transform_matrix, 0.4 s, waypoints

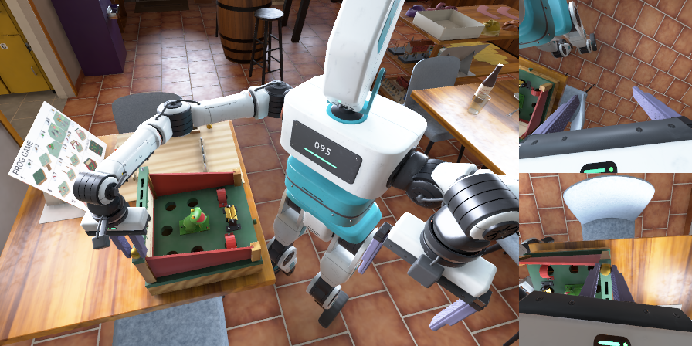R 602 -218 245, -1 0 -100, 72 -69 -1, 26. L 319 304 419, 0 0 -100, 0 100 0, 128. Base. Camera 647 256 939, -50 -47 -73, -70 71 2
right matrix: 0.690 0.724 -0.008 0.602 0.724 -0.690 0.001 -0.218 -0.005 -0.007 -1.000 0.245; gripper: 0.026
left matrix: -1.000 0.000 0.001 0.319 0.000 1.000 0.000 0.304 -0.001 0.000 -1.000 0.419; gripper: 0.128
base: 0.000 0.000 0.000

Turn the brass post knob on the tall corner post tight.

right matrix: 0.999 -0.045 -0.003 0.603 -0.045 -0.999 0.006 -0.218 -0.003 -0.006 -1.000 0.245; gripper: 0.000
